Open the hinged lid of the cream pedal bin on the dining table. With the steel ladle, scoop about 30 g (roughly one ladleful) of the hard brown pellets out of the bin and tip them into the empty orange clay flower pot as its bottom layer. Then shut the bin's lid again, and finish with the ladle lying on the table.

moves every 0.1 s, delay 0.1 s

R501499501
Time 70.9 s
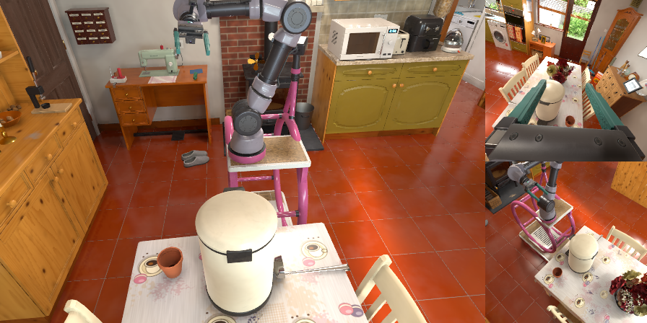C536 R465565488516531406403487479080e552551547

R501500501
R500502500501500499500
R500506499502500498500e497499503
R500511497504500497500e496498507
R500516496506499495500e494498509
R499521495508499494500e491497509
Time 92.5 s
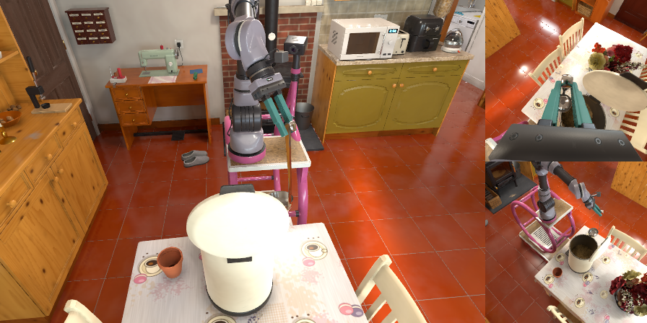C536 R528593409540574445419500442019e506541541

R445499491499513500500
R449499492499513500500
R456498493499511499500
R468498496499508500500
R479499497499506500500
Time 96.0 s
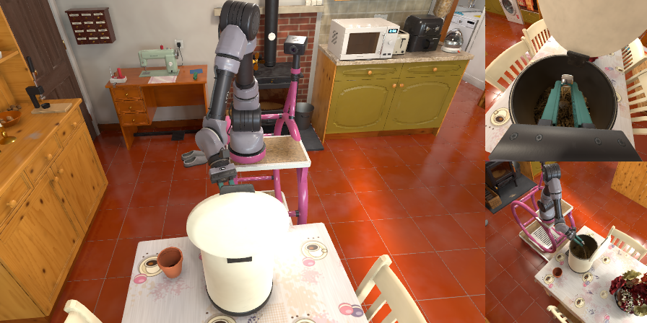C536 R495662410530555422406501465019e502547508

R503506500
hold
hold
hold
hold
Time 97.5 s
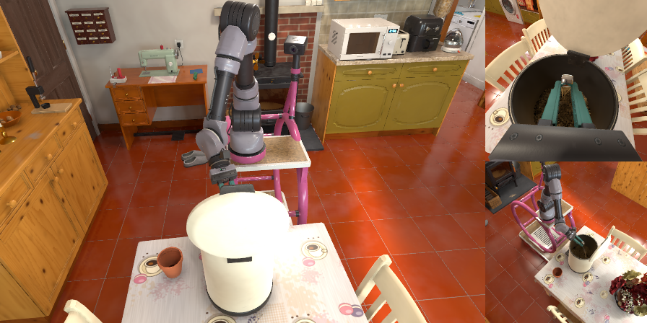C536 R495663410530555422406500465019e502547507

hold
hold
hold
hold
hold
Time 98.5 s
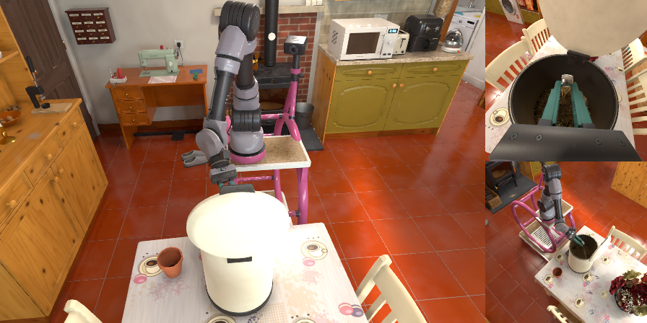C536 R495663410530555422406500465019e502547507

hold
hold
hold
hold
hold
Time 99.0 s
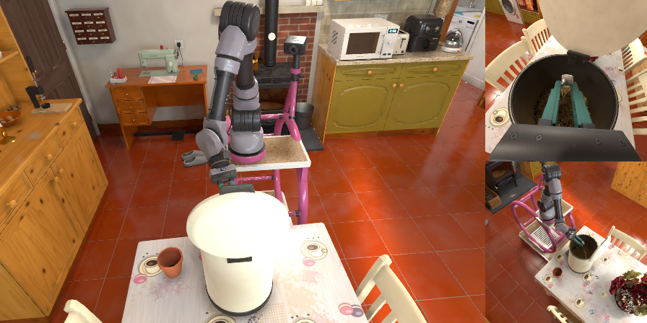C536 R495663410530555422406500465019e502547507

hold
hold
hold
hold
hold
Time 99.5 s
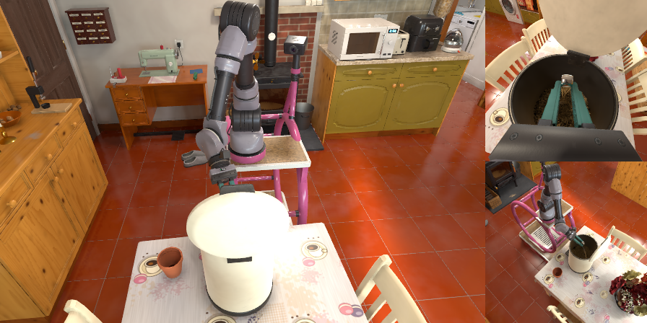C536 R495663410530555422406500465019e502547507

R501493502500500499500
R500481504498500499500
R499471506497499499500
R500466507497499499500
R500463508495499500500
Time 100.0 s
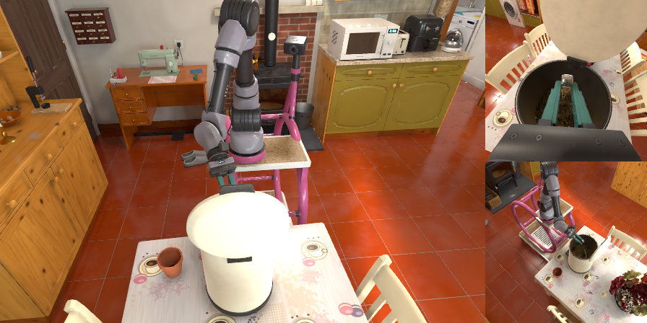C536 R495655412531553421407501464019e502545514

R503462510494498502500
R508467513493495507500
R514471515492492511500
R518476516492490514500
R519478517492489514500
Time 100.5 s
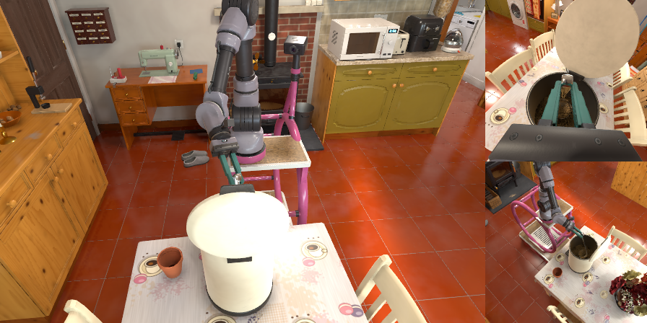C536 R498640416531548418410488459019e503541534

R519479516492489514500
R519479516492490515500
R519479517492490515500
R518479517492490515500
R519479516492489515500
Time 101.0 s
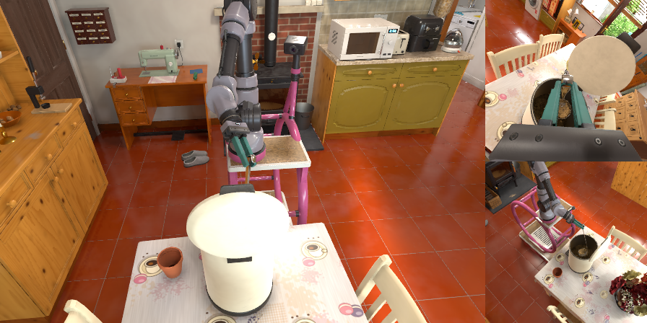C536 R508628425534546418428457446019e503542553

R519479516492489515500
R519479516492489515500
R518479516492490515500
R517480515492491514500
R515482514492492513500
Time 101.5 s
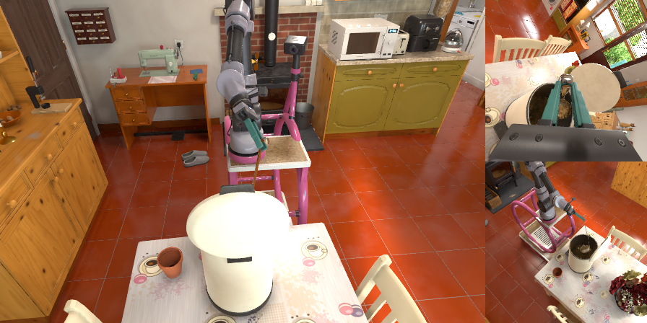C536 R518618433537545419454433442019e503545570

R512487510494493510500
R508491507496495507500
R504494504
hold
hold
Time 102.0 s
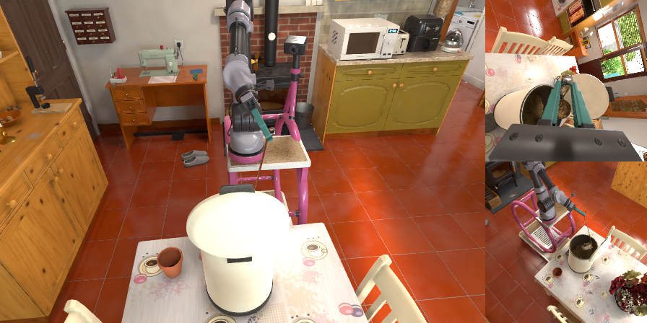C536 R522613437538545419468424443019e502547578

hold
hold
R501498501
R502498501
hold
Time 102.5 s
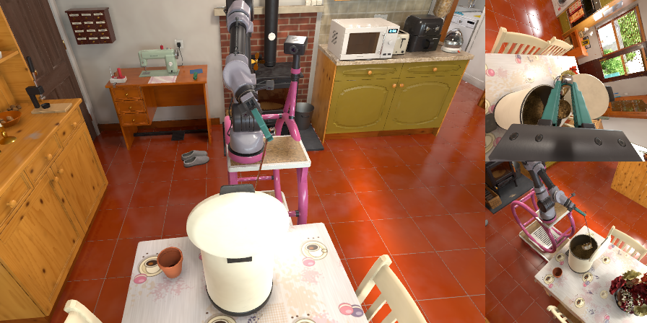C536 R522613437538545419468424443019e502547578

hold
hold
hold
hold
hold
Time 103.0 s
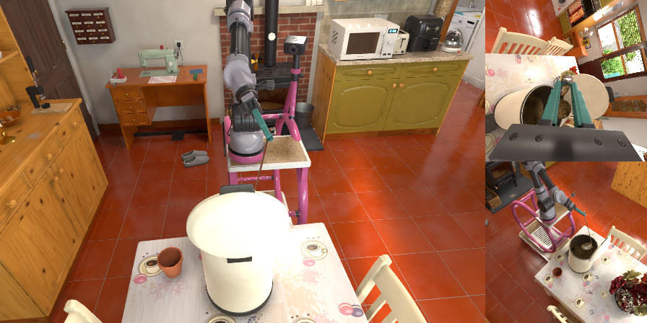C536 R522613437538544419468424443019e502547578

hold
hold
hold
hold
hold
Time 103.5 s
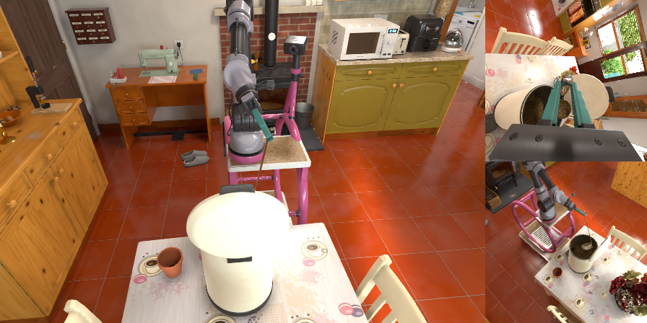C536 R522613437538544419468424443019e502547578

hold
hold
hold
hold
hold
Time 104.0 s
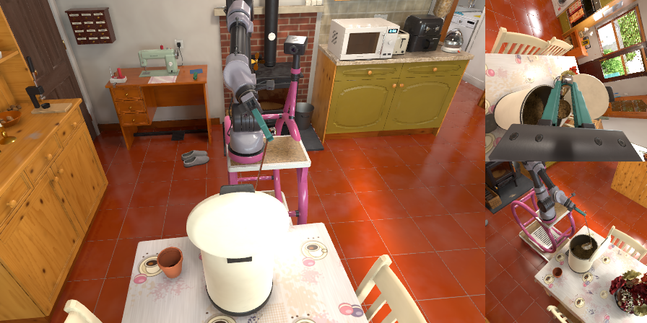C536 R522613437538544419468424443019e502547578

hold
hold
hold
hold
hold
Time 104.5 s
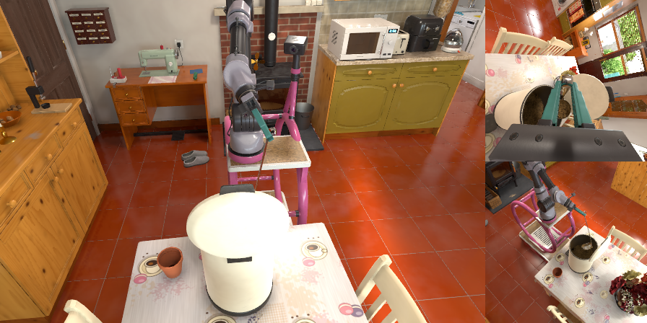C536 R522613437538544419468424443019e502547578

hold
hold
hold
hold
hold
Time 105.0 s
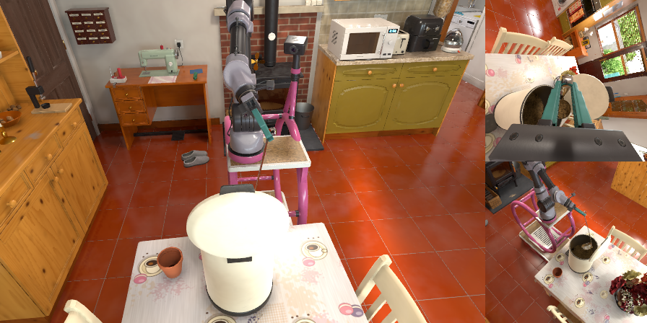C536 R522613437538544419468424443019e502547578

hold
hold
hold
hold
hold
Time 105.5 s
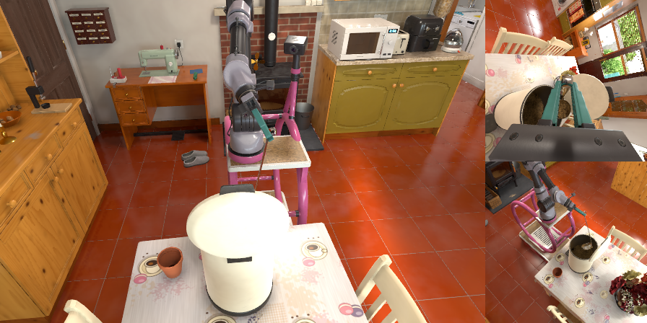C536 R522613437538544419468424443019e502547578

hold
hold
hold
hold
hold
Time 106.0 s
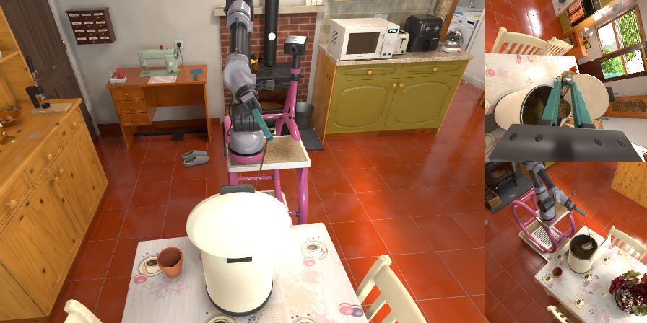C536 R522613437538544419468424443019e502547578

hold
hold
hold
hold
hold
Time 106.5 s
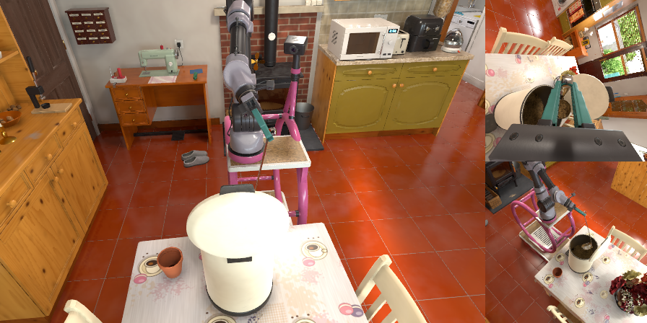C536 R522613437538544419468424443019e502547578

hold
hold
hold
hold
hold
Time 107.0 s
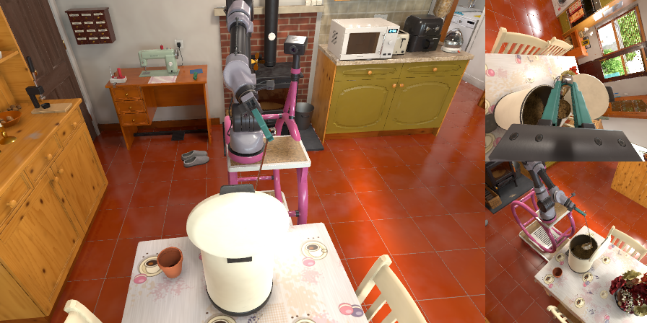C536 R522613437538544419468424443019e502547578

hold
hold
hold
hold
hold
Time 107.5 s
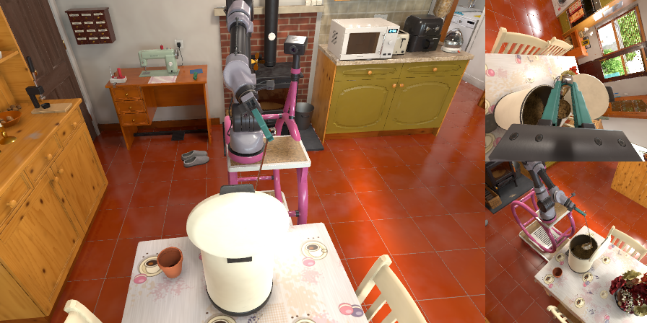C536 R522613437538544419468424443019e502547578

hold
hold
hold
hold
hold
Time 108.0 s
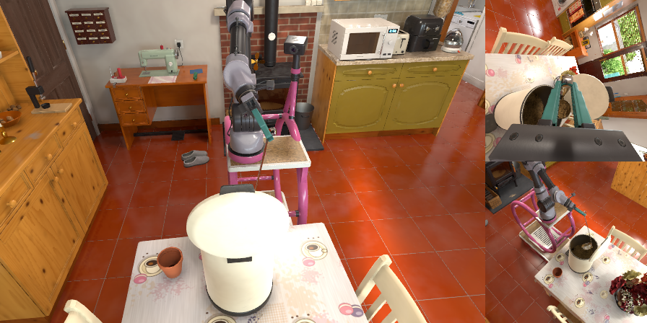C536 R522613437538544419468424443019e502547578

hold
hold
hold
hold
hold
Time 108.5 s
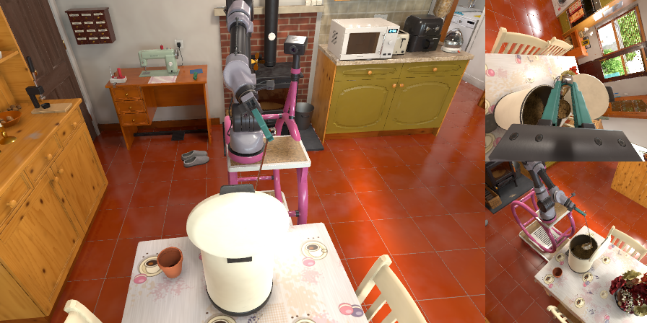C536 R522613437538544419468424443019e502547578

hold
hold
hold
hold
hold
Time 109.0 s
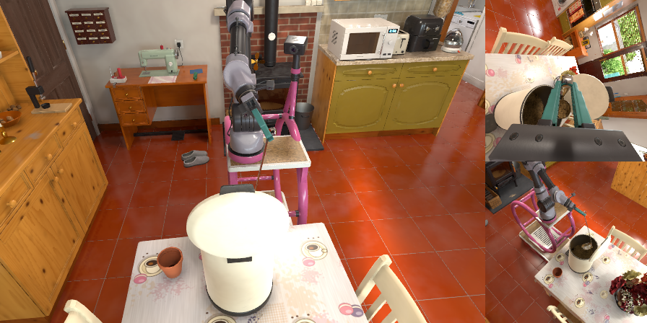C536 R522613437538544419468424443019e502547578

hold
hold
hold
hold
hold
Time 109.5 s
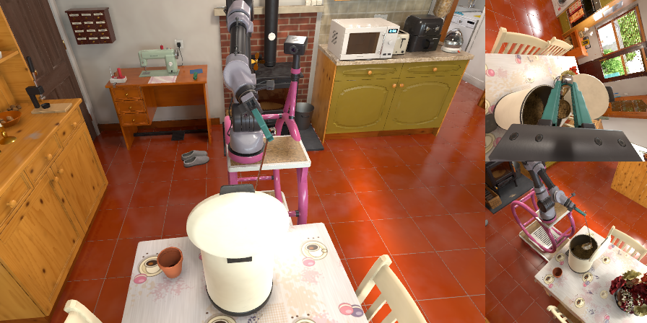C536 R522613437538544419468424443019e502547578

R497495496502502499500
R493492490505504496500
R489489484508506492500
R486487480509507490500
R484485477510508489500
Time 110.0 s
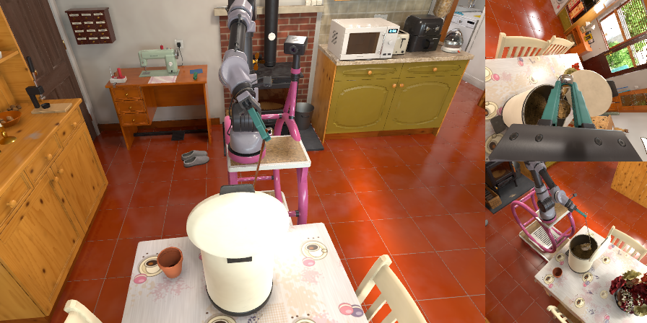C536 R519611432537550422458434438019e505546574

R484485477511508489500
R484484477512508489500
R484485477512508488500
R484485477511509488500
R485485477511509489500
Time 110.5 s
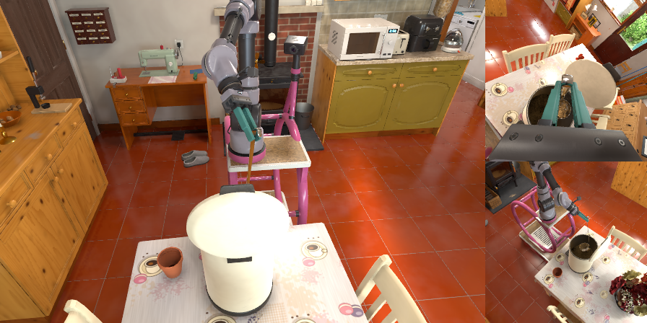C536 R510604419539559429437461433019e508542558

R485485477511508489500
R484487478511508488500
R482491481511508487500
R481495485510508486500
R479499487509509486500
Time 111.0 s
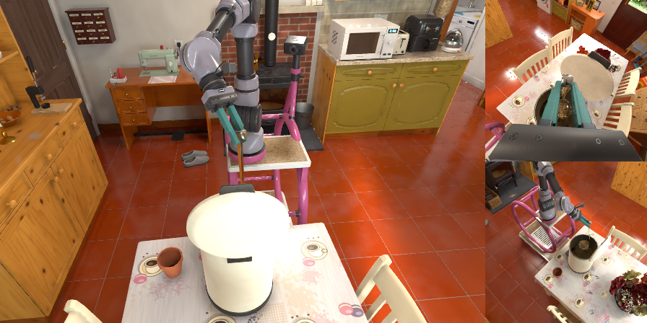C536 R500598408543565437421493439019e505541541

R478502490508509486500
R477507493507509485500
R475511496506509484500
R473515499506509484500
R473517501506509484500
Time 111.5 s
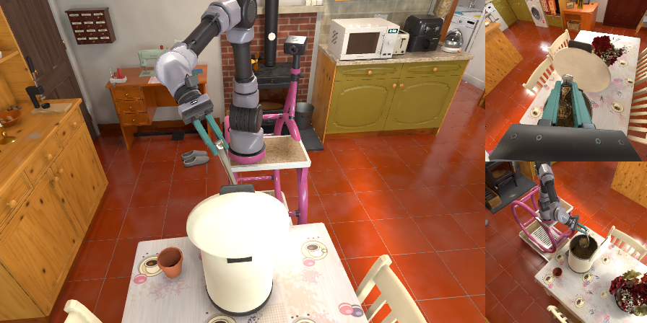C536 R488602403551560438415524453019e500542528

R473518502506510483500
R473519502506510483500
R473519501506509484500
R472518501506509484500
R472518501506509483500
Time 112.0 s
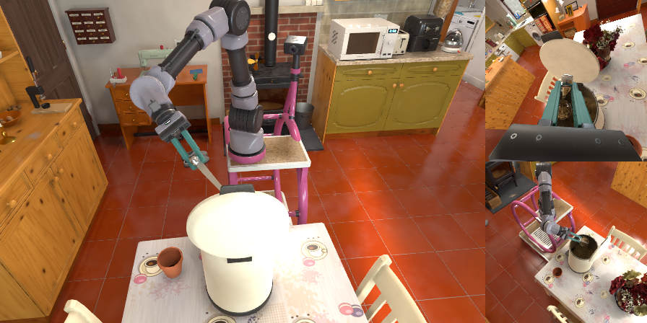C536 R474612404556551435419550470019e494545518

R472518502505509483500
R472518501505510483500
R472518501505510483500
R473518501506509483500
R473518502506509483500
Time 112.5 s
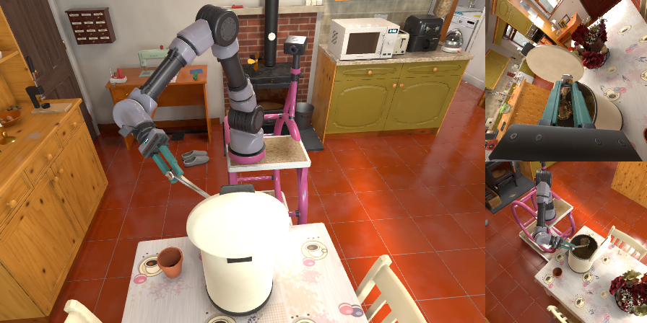C536 R457623404558538428437577490019e484549507

R476517501504508484500
R481518501503506486500
R486519501502503487500
R490519501501501487500
R492520501500500487500
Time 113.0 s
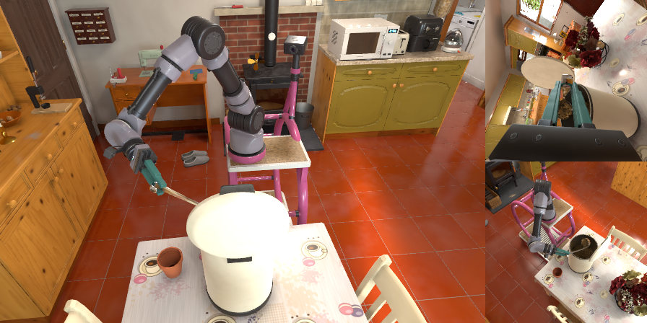C536 R446634404559528424459591501019e473556497

R493520502500500488500
R494516502500500490500
R496511501499500492500
R498505501499500495500
hold
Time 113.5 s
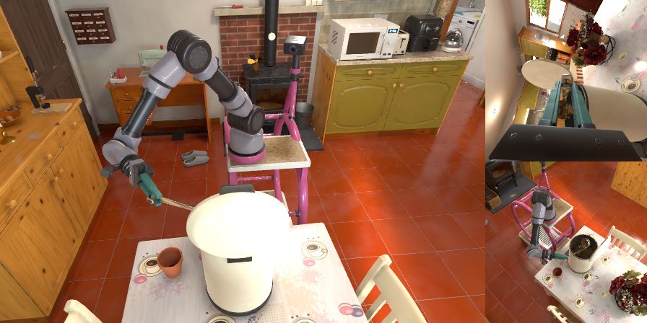C536 R442643404563517424475597500019e462565490

hold
hold
R502498501500500498500
hold
hold
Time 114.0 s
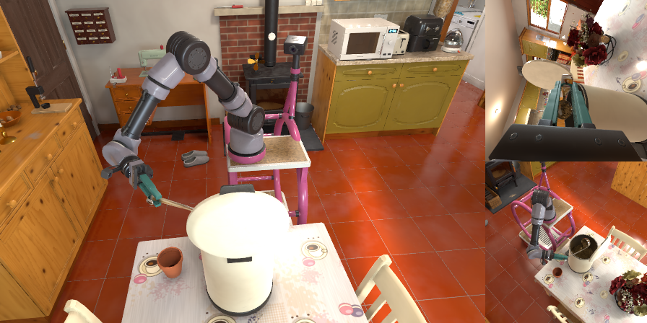C536 R442643404563516424476597500019e461565490

hold
hold
hold
hold
hold
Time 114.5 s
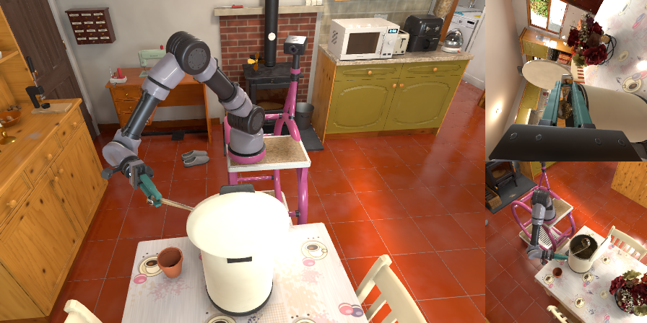C536 R442643404563516424476597500019e461566490

hold
hold
hold
hold
hold
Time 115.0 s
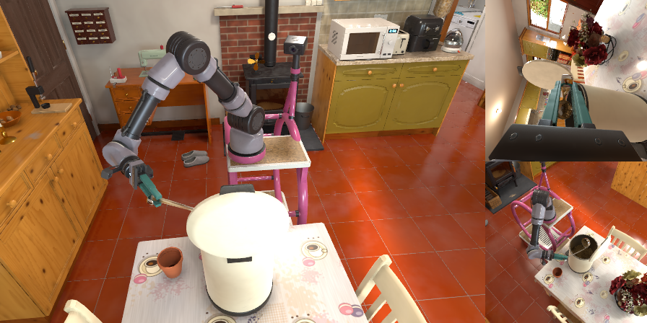C536 R442643404563516424476597500019e461566490

hold
hold
hold
hold
R502490502500501503500
